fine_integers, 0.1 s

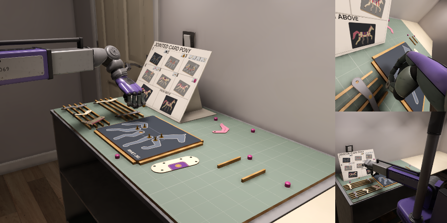R 682 187 54, 0 0 -100, 49 -87 0, 0, tips 17 42 104, 19 54 103, 7 36 86, -9 31 78, -18 32 70. Base. Camera 326 -933 452, 38 86 -33, 91 -41 0
68238,18714,5432,30373,8018,-68,0,1747,4185,10429,1947,5405,10324,650,3593,8640,-905,3145,7824,-1848,3236,6987,0,0,0

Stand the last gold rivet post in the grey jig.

68141,18667,5429,30362,7993,-81,0,1761,4147,10295,1953,5204,10125,650,3392,8240,-905,3042,7431,-1748,3136,6587,-23,16,-1
